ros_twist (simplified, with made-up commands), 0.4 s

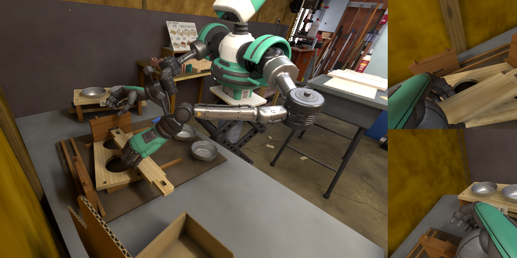R 625 75 154, 76 22 -61, 37 -92 11, 62, tips 15 8 124, 21 85 125, 4 85 125, -12 85 121, -28 88 109. L 590 279 81, 9 -36 -93, -98 -19 -2, 46, tips 15 -17 124, 21 -78 125, 4 -77 126, -13 -76 122, -28 -75 110. Base. Camera 680 763 502, -43 -72 -53, -89 45 11

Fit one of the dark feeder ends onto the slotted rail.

right_twist: {linear: {x: -0.003, y: -0.027, z: 0.033}, angular: {x: -0.21, y: 0.21, z: 0.51}}
right_gripper: {position: 0.062}
right_thumb: {thumb_x: 0.000, thumb_y: 0.000, thumb_z: 0.000}
right_index: {index_x: 0.000, index_y: 0.000, index_z: 0.000}
right_middle: {middle_x: 0.000, middle_y: 0.000, middle_z: 0.000}
right_ring: {ring_x: 0.000, ring_y: 0.000, ring_z: 0.000}
right_little: {little_x: 0.000, little_y: 0.000, little_z: 0.000}
left_twist: {linear: {x: 0.000, y: 0.000, z: 0.000}, angular: {x: 0.00, y: 0.00, z: 0.00}}
left_gripper: {position: 0.031}
left_thumb: {thumb_x: 0.000, thumb_y: 0.000, thumb_z: 0.000}
left_index: {index_x: 0.000, index_y: 0.000, index_z: 0.000}
left_middle: {middle_x: 0.000, middle_y: 0.000, middle_z: 0.000}
left_ring: {ring_x: 0.000, ring_y: 0.000, ring_z: 0.000}
left_little: {little_x: 0.000, little_y: 0.000, little_z: 0.000}
cmd_vel: {linear: {x: 0.000, y: 0.000}, angular: {z: 0.000}}
